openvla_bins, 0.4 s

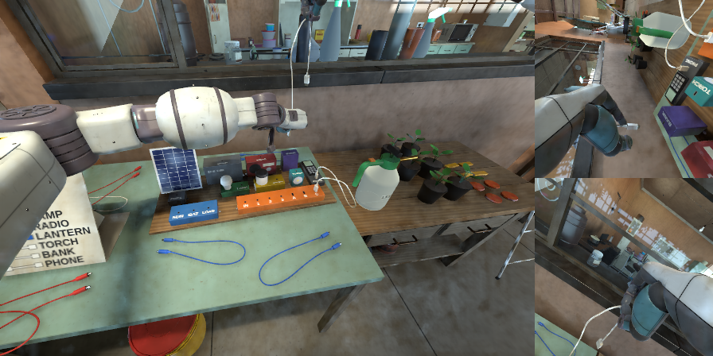R 118 -459 561, -5 53 85, -21 -84 51, 0, tips 24 49 134, 28 65 136, 9 56 79. L 79 -196 762, -12 -4 99, -96 25 -11, 11, tips 21 -36 153, 23 -80 155, 9 -54 93. Base. Camera 575, 0 -75 -66

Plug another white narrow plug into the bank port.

128 128 128 128 128 128 1 128 128 128 128 128 128 128 128 128 130 128 128 128 128 128 5 128 123 128 128 133 128 128 128 128 128 128 128
